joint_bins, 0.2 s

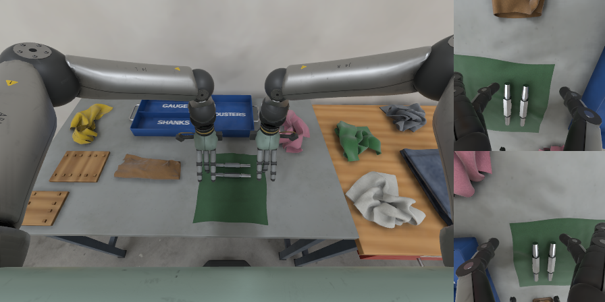R joints 99 24 -119 95 -65 5 -19, 533 -133 69, 0 -1 -100, -100 0 0, 104, tips 0 -63 145, 23 102 130, 0 59 147, -23 99 132. L joints 94 16 -112 89 -69 5 -17, 533 67 64, -1 -1 -100, 100 -1 -1, 104, tips 0 62 145, 23 -103 129, 0 -59 147, -23 -103 129. Torso joints 809. Base. Head 0 54. Camera 129 0 665, 58 0 -82, 0 -100 0

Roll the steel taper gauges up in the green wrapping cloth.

127 127 128 126 128 128 129 198 128 131 128 128 128 128 128 126 128 128 128 128 127 128 127 126 129 128 126 196 128 126 127 128 128 128 128 130 128 128 128 128 128 128 128 128 128 128
